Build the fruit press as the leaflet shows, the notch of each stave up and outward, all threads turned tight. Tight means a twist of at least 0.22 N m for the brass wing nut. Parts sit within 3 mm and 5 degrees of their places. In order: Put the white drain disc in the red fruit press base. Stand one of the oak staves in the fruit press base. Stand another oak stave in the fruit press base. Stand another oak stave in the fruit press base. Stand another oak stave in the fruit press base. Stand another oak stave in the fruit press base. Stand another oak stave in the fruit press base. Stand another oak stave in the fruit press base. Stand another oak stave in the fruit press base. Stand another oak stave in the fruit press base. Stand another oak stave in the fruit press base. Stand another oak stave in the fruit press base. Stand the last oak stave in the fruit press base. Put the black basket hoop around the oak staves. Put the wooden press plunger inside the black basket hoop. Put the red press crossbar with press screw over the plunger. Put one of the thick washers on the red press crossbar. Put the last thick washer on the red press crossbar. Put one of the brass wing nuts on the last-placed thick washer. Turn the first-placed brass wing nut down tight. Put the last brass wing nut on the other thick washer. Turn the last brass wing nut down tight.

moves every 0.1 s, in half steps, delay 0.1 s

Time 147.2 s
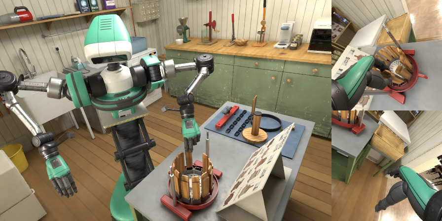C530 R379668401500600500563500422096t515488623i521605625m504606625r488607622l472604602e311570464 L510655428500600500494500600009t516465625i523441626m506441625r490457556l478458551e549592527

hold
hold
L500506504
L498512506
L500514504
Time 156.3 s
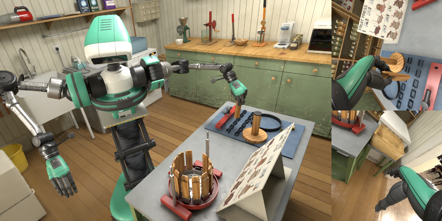C530 R379668401500600500563500422096t515488623i521605625m504606625r488607622l472604602e311570464 L594651514529594517481488597009t515466624i524441626m506441625r490458557l478458551e520612589

L397482411506560502500e520492486
L397484413504558502500e524492482
L399488413502554502500e530492476
L401486411498546502500e534490470
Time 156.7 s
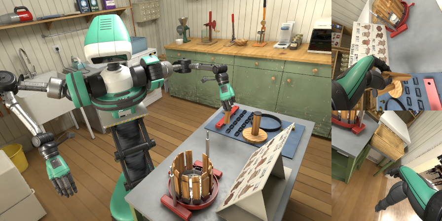C530 R379668401500600500563500422096t515488623i521605625m504606625r488607622l472604602e311570464 L570648493535594506527483595009t515466624i524441626m506441625r490458556l478458551e525610585

L401486411496538504500e536488468
L401486409494524504500e540484460
L401490409492510504500e541478453
L405492407490502504500e543476445
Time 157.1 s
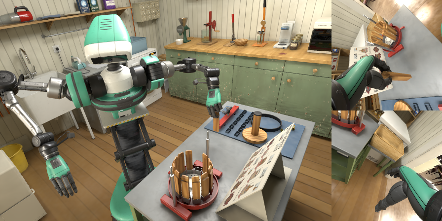C530 R380668401500600500563500422096t515488623i521605625m504606625r488607622l472604602e311570464 L551645476534594498544486589009t515466624i524441626m506441625r490458556l478458551e531608579

L409494405490500506500e547472433
L413496399490500506500e549466419
L419504395490500506500
L435512389490500504500
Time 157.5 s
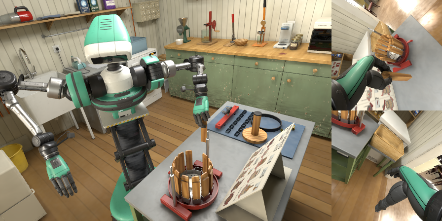C530 R380668401500600500563500422096t515488623i521605625m504606625r488607622l472604602e311570464 L532645455530595492545493589009t515466624i524441626m506441625r490458556l478458551e541602565

L449522385492500502500
L465528386494498502500
L479532398494498502500
L491534438
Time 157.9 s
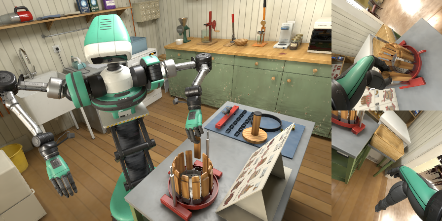C530 R379668401500600500563500422096t515488623i521605625m504606625r488607622l472604602e311570464 L521650432528595488545498589009t515466624i524441626m506441625r490458556l478458551e549593540

L500530478
L504522498
L502512502
hold
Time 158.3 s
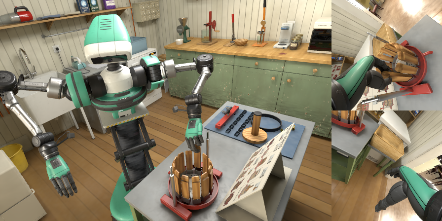C530 R379668401500600500563500422096t515488623i521605625m504606625r488607622l472604602e311570464 L520656427527595487545500589009t515466624i524441626m506441625r490458556l478458551e549593531

hold
hold
hold
hold
L502504500496500498500i498508498r500499500
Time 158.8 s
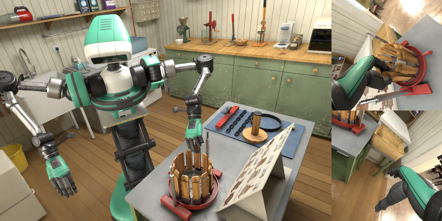C530 R379668401500600500563500422096t515488623i521605625m504606625r488607622l472604602e311570464 L520656427527595486545500589009t515466624i524441626m506441625r490458556l478458551e549593531

L504506500494500498500
L504508500494500500500
L502508500
L502512500500500500500
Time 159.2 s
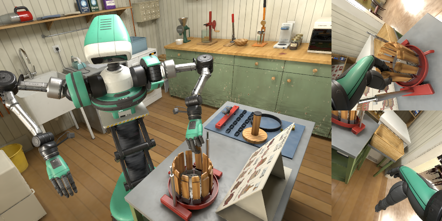C530 R379668401500600500563500422096t515488623i521605625m504606625r488607622l472604602e311570464 L521657426528595483545503589009t515466624i524442626m506441625r490457556l478458551e549594533

L500512498
L500512498
L502518500
hold
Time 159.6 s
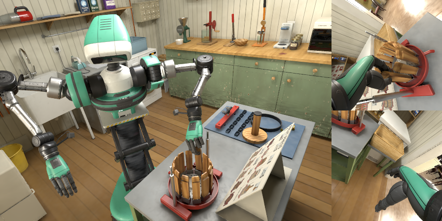C530 R379668401500600500563500422096t515488623i521605625m504606625r488607622l472604602e311570464 L521659426528594482545503589009t515465624i524442626m506441625r490457556l478458551e549595532

hold
hold
hold
L500498502
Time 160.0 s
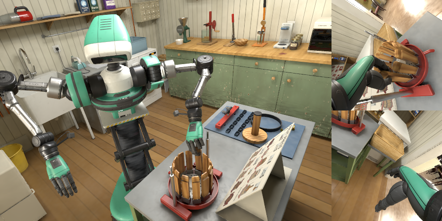C530 R379668401500600500563500422096t515488623i521605625m504606625r488607622l472604602e311570464 L521660426528594483545503589009t515465624i524442626m506441625r490457556l478458551e549595532

L500488502
L502484500
L500484500
L500490500
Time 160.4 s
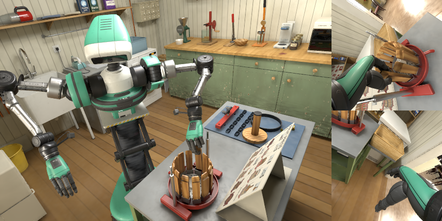C530 R380668401500600500563500422096t515488623i521605625m504606625r488607622l472604602e311570464 L521657426528595483545503589009t515466624i524442626m506441625r490457556l478458551e549594532

L500494500
hold
hold
hold
L496498504498502504500
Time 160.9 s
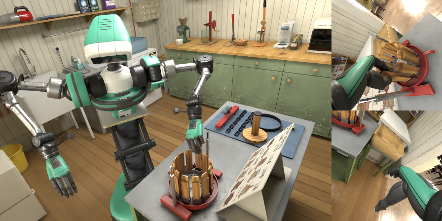C530 R379668401500600500563500422096t515488623i521605625m504606625r488607622l472604602e311570464 L521657426528595483545503589009t515466624i524442626m506441625r490457556l478458551e549594532

L494496508498502508500
hold
L498498502500502502500
L500502500
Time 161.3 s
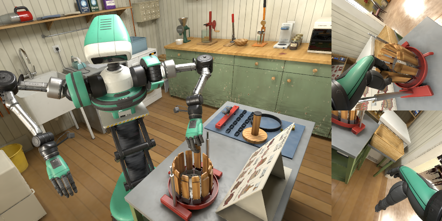C530 R379668401500600500563500422096t515488623i521605625m504606625r488607622l472604602e311570464 L520656427525595482545505589009t515466624i524442626m506441625r490457556l478458551e549595534

L500502500i498509497
hold
hold
L500504502500494500500
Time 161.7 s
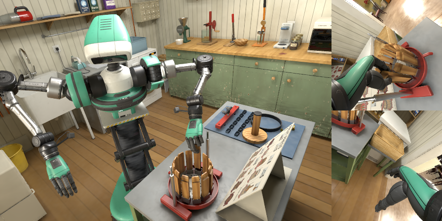C530 R379668401500600500563500422096t515488623i521605625m504606625r488607622l472604602e311570464 L520657427524595482546505589009t515466624i523442626m506441625r490457556l478458551e549595534

L502508502500488500500
L502510500500490500500
L500508498
L500510498
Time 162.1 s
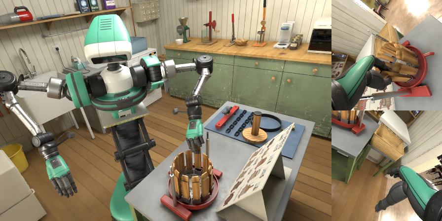C530 R379668401500600500563500422096t515488623i521605625m504606625r488607622l472604602e311570464 L521658427525595484541505591009t515466624i523442626m506441625r490457556l478458551e549595534

L500512498
L500514500
L500512500
hold
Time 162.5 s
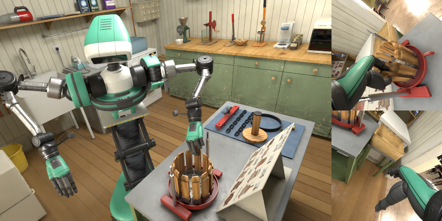C530 R379668401500600500563500422096t515488623i521605625m504606625r488607622l472604602e311570464 L521661427525595484541505591009t515466624i523442626m506441625r490457556l478458551e549596533

L500502500
hold
hold
L500512502
L500524502
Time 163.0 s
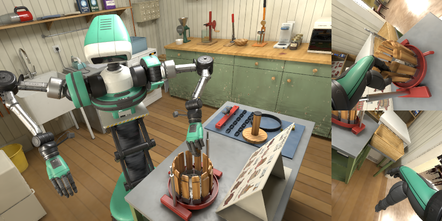C530 R379668401500600500563500422096t515488623i521605625m504606625r488607622l472604602e311570464 L521662427525595483541505591009t515466624i523442626m506441625r490457556l478458551e549596533

L500524500
L500516500t502490497i499506497m500504498
L500508500t501497499i500502499m500501499
L500502500t500501500i500499500m500499500
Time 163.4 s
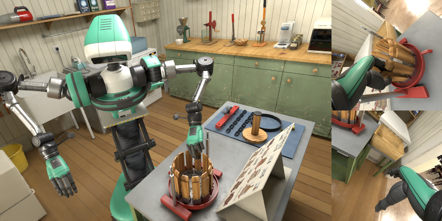C530 R379668401500600500563500422096t515488623i521605625m504606625r488607622l472604602e311570464 L521666427525595484541505591009t515466624i523442626m506441625r490457556l478458551e549597532

Lt500501500i500499500m500499500
Lt500501500i500498500m500498500
Lt500502500i500497500m500497500
Lt500506500i500493500m500495500r500501501l500501501
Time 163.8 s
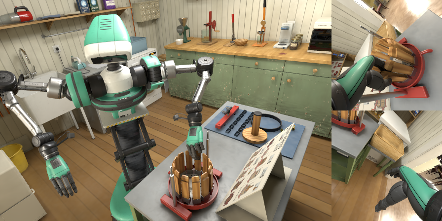C530 R379668401500600500563500422096t515488623i521605625m504606625r488607622l472604602e311570464 L521667427525595484541505591014t514468625i523440626m507439625r490457556l478458551e549597532

Lm500495500r500500503
Lt501503500r500501504l500501504
Lr500501503l500501503
Lr500502506l501501506
